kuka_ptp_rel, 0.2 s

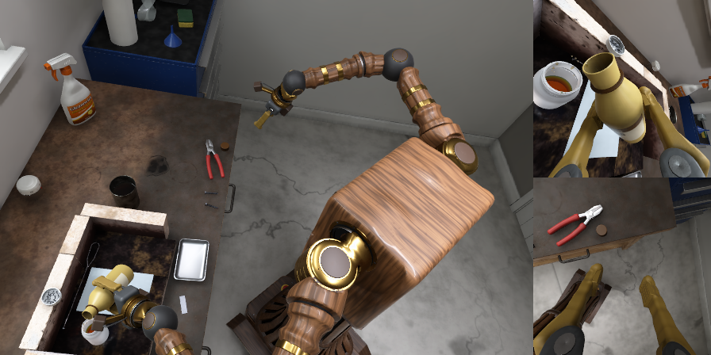R joints 104 25 66 90 -93 -58 -130, 574 -95 1070, 33 10 -94, 30 -95 0, 59. L joints 100 119 57 120 15 25 -43, 362 596 1041, 81 28 -51, 57 -19 80, 51. Torso joints 523. Camera -33 591 1992, 36 -46 -81, -65 -75 14

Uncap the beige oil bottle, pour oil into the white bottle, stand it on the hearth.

L: PTP_REL {A1 -0.41, A2 -1.20, A3 -0.45, A4 1.62, A5 -3.85, A6 3.85, A7 -2.72}
L: GRIP(42.1)
